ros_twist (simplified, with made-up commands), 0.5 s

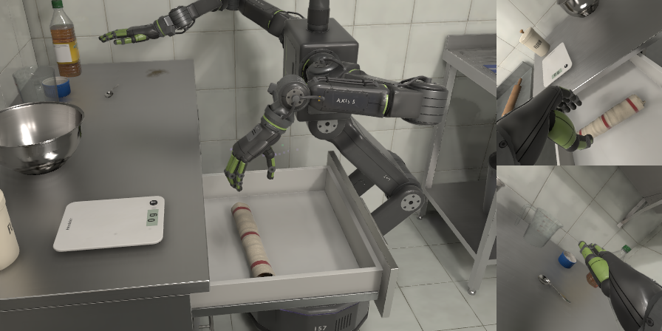R 616 -220 1032, 47 -2 -88, 89 -1 47, 29, tips 56 104 74, 27 143 97, 4 153 102, -18 145 97, -40 123 85. L 270 498 970, -12 1 -99, -99 -9 11, 62, tips 15 -9 124, 21 -85 126, 4 -85 125, -12 -86 121, -28 -88 109. Base. Camera 379 1450 1572, -9 -86 -51, -99 10 -1

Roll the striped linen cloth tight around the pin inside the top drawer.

right_twist: {linear: {x: 0.000, y: 0.000, z: 0.000}, angular: {x: 0.00, y: 0.00, z: 0.00}}
right_gripper: {position: 0.029}
right_thumb: {thumb_x: 0.000, thumb_y: 0.000, thumb_z: 0.000}
right_index: {index_x: 0.000, index_y: 0.000, index_z: 0.000}
right_middle: {middle_x: 0.000, middle_y: 0.000, middle_z: 0.000}
right_ring: {ring_x: 0.000, ring_y: 0.000, ring_z: 0.000}
right_little: {little_x: 0.000, little_y: 0.000, little_z: 0.000}
left_twist: {linear: {x: -0.006, y: -0.001, z: 0.041}, angular: {x: -0.01, y: 0.00, z: 0.00}}
left_gripper: {position: 0.062}
left_thumb: {thumb_x: 0.000, thumb_y: 0.000, thumb_z: 0.000}
left_index: {index_x: 0.000, index_y: 0.000, index_z: 0.000}
left_middle: {middle_x: 0.000, middle_y: 0.000, middle_z: 0.000}
left_ring: {ring_x: 0.000, ring_y: 0.000, ring_z: 0.000}
left_little: {little_x: 0.000, little_y: 0.000, little_z: 0.000}
cmd_vel: {linear: {x: 0.000, y: 0.000}, angular: {z: 0.000}}
